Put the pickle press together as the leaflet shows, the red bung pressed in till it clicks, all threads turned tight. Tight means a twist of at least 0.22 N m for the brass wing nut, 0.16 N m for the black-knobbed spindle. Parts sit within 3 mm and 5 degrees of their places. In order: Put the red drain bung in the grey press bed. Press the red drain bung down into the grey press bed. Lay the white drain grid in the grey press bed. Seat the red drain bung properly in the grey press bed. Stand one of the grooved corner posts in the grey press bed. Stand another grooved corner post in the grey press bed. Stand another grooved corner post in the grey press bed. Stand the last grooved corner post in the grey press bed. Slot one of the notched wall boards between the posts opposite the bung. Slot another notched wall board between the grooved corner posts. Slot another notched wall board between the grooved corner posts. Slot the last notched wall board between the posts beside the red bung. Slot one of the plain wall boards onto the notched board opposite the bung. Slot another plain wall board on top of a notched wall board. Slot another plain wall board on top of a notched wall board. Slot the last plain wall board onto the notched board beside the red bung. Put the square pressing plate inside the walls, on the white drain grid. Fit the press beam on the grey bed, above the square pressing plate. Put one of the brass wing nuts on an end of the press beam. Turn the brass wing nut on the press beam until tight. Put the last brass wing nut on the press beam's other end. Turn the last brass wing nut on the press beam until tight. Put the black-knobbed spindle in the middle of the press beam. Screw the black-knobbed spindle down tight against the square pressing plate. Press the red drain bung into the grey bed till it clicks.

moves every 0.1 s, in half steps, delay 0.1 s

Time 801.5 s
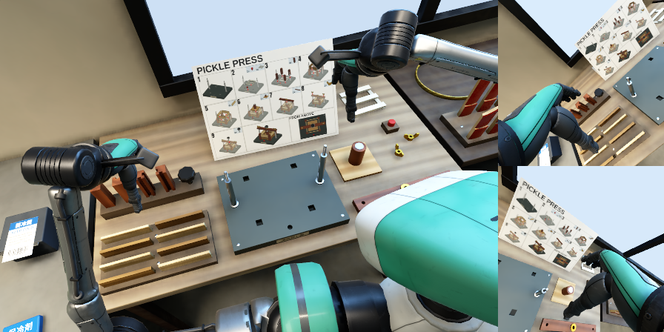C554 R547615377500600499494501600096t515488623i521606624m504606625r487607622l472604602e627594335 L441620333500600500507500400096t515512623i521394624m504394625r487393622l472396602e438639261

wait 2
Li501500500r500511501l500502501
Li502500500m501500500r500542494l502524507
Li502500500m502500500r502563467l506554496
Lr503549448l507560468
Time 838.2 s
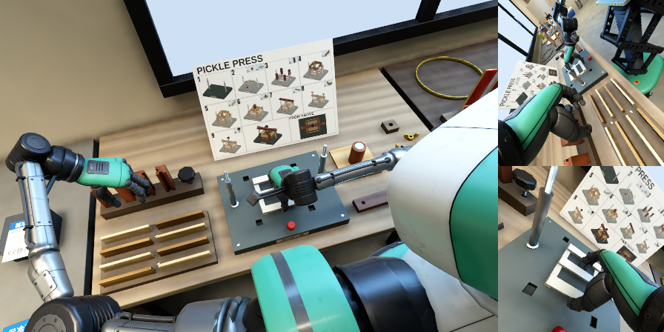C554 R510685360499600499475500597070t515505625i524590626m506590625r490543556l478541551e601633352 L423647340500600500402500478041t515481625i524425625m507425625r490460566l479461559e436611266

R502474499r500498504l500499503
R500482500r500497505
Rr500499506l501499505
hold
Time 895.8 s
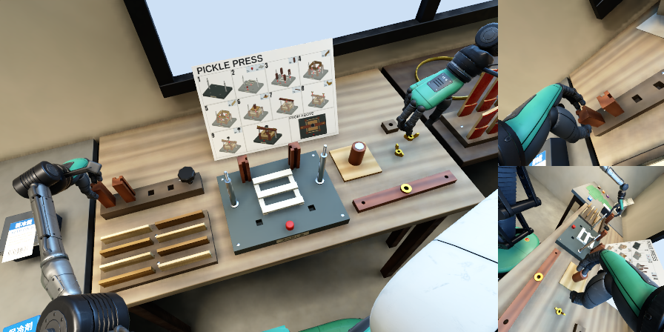C554 R597648382500600499404500473043t515518625i524576626m506576626r490540566l478539560e655590319 L387667363501600500523500403041t514481624i524425626m506425626r490460566l478461560e435617268

hold
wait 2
Lt501497500i500504499m500504499
Lt501495500i500507499m500506499
hold
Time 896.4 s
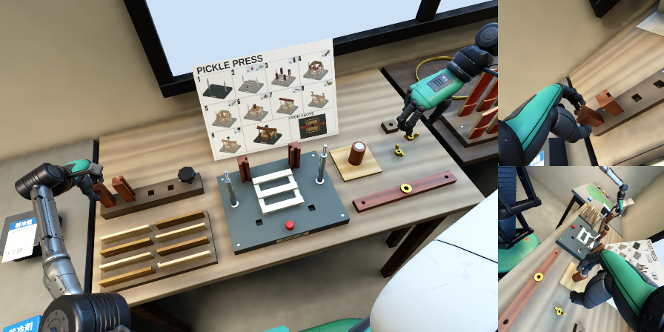C554 R598648382500600500404500473043t515518625i524576626m506576626r490540566l478539560e655590319 L387667363501600500523500403040t515481624i523426626m506426626r490460566l478461560e435617268

Lt500496500i500504500m500505500
Lt500496500i500503500m500504500
Lt500496500i500503500m500504500
Lt500496500i500504500m500504500
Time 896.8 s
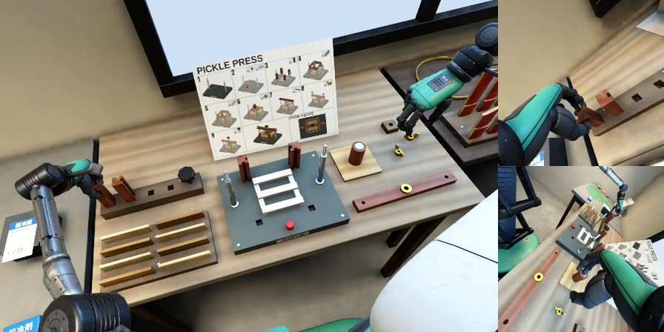C554 R598648382500600500404500473043t515518625i524576626m506576626r490540566l478539560e655590319 L387667363501600500523500403028t515475624i524433625m506433625r490460566l478461560e435617268

Lt500501500i500501500m500499500
Lt500495499m500501499r500500499
Lt501490497i500502499m500503498r500500497l501499498
L499496498t501489497i499503499m500505498
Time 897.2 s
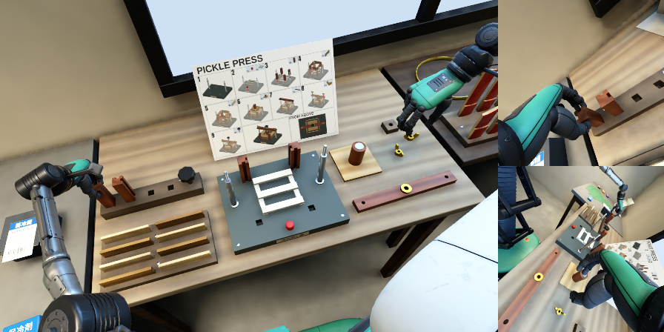C554 R598648382500600500404500473043t515518625i524576626m506576626r490540566l478539560e655590319 L387667363501600500523500403025t515474624i524433625m506433625r490460566l478461559e435617268

L500478500i499505499r500500497l501500497
L500452500r500500497l500500498
L506420499r500500497l500500498
L511396495r500500497l500500498
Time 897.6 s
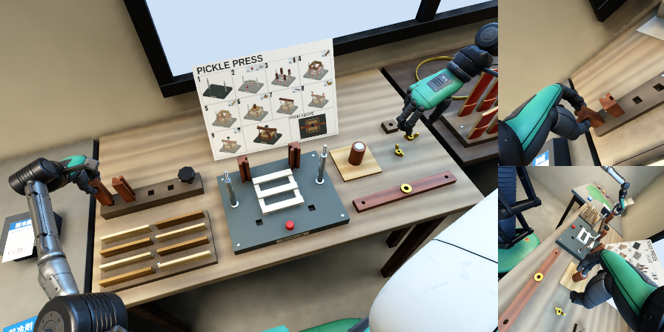C554 R597648382500600499404500473043t515518625i524576626m506576626r490540566l478539560e655590319 L387661363501600500523500403024t516473624i523434625m507434625r490460562l479460556e435616268

L527380490
L543376483r500499497l501499498
L569386474
L589402466r500499498l500499498e479474443
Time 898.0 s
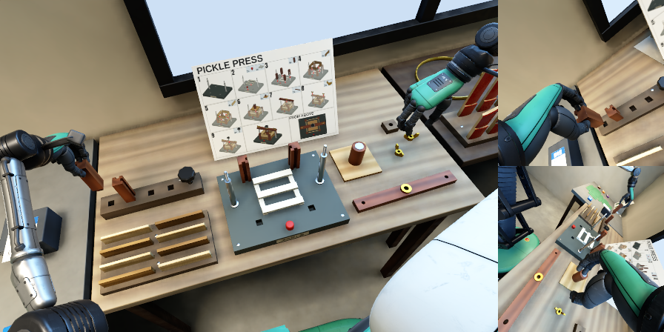C554 R597648382500600499404500473043t515518625i524576626m506576626r490540566l478539560e655590319 L393637361500600500524500403024t516473624i523434625m507434625r490459558l479460553e431610263

L609426459
L623444455
L633464456r499499499l500499499
L638476462
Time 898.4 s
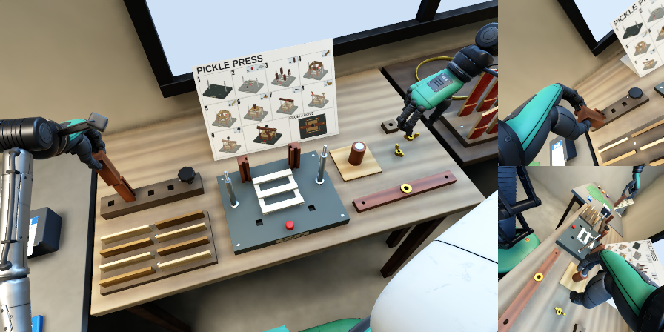C554 R598648382500600499404500473043t515518625i524576626m506576626r490540566l478539560e655590319 L416622352500600500524500403024t516473624i523434625m507434625r490459557l479459552e427605251

L641486470
L643494477
L646498485
L648502493e508512547
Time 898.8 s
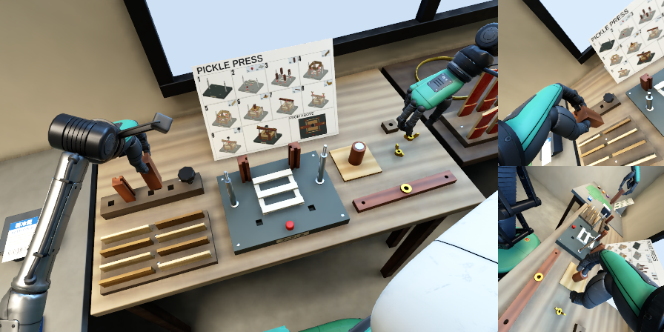C554 R598648382500600499404500473043t515518625i524576626m506576626r490540566l478539560e655590319 L445620346500600500524500403024t516473624i523434625m507434625r490458556l478458551e426604246

L647508499e514516564
L646510504e523522582
L643514508e534524597
L643518511e545524604
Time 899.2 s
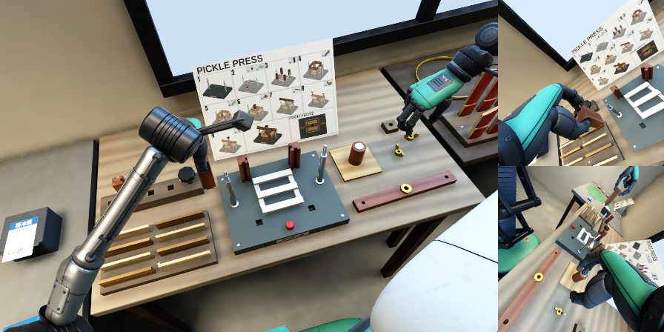C554 R598648382500600500404500473043t515518625i524576626m506576626r490540566l478539560e655590319 L475621345500600500524500403024t516473624i523434625m507434625r490458556l478458551e429607258

L642518513t500492499r500499499e556520606
L643518515e570516605
L642522516e578512600
L638526514e575492588
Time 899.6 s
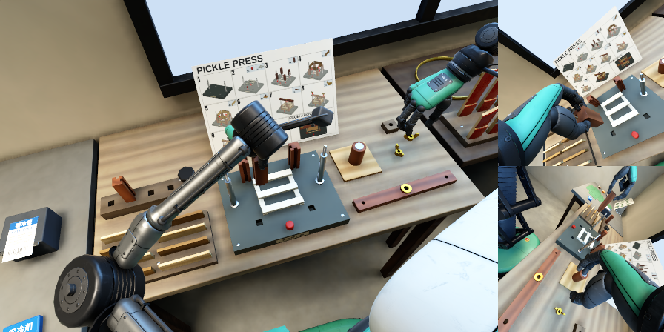C554 R597648382500600500404500473043t515518625i524576626m506576626r490540566l478539560e655590319 L504625348500600500524500403024t515473624i523434625m507434625r490457556l478458551e441611280

L622548512e568496568
L602570510e560514548
L572592507
L546602502
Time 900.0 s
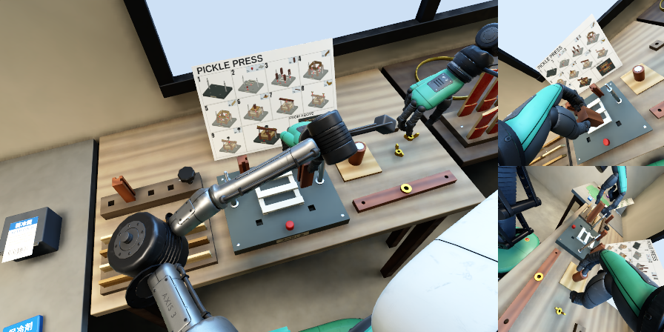C554 R598649382500600499404500473043t515518625i524576626m506576626r490540566l478539560e655590319 L528637351500600499524500403024t515473625i523434625m507434625r490457556l478458551e455612295

L522606501
L509598499
L502578499e496526486
L499552498
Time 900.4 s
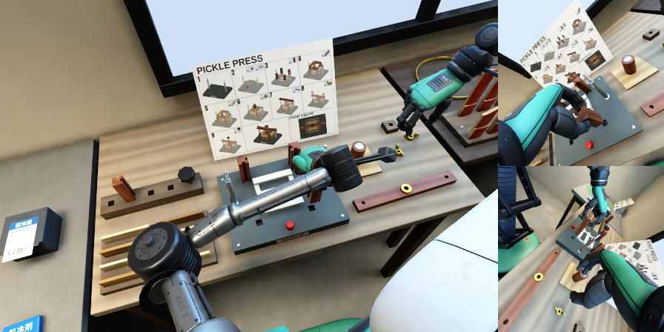C554 R597648382500600500404500473043t515518625i524576626m506576626r490540566l478539560e655590319 L533657351500600499524499403024t515473625i523434625m507434625r490457556l478458551e459622295

L500526500
hold
hold
hold
